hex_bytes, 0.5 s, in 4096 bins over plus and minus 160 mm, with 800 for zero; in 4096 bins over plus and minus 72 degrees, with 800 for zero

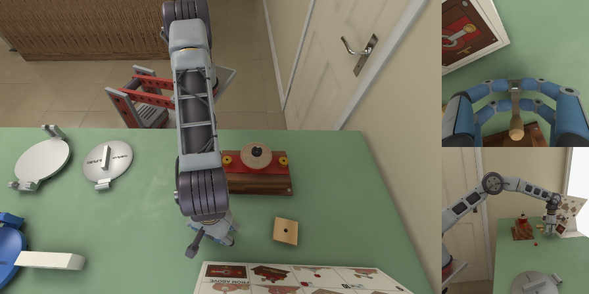R -41 571 140, 0 100 0, -91 0 42, 14, tips 18 -16 129, 18 15 129, -18 13 128, -18 -13 128. Camera 593, -3 81 58, 100 4 0

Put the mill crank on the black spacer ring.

7857FF6497FF8026DCFFF800800800800800800800800800800800800
